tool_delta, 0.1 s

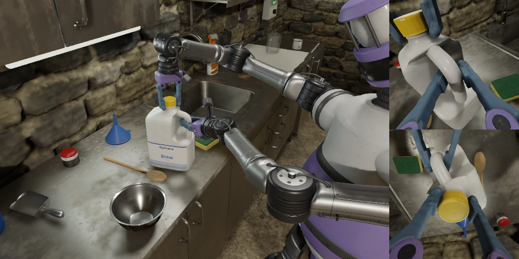R -92 456 899, -2 100 -1, -85 -2 -53, 43. L -34 525 890, -62 26 74, 76 0 65, 14. Camera 715, 0 53 85, 100 1 0

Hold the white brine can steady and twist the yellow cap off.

R493499500503500448491 L492498498502499500486
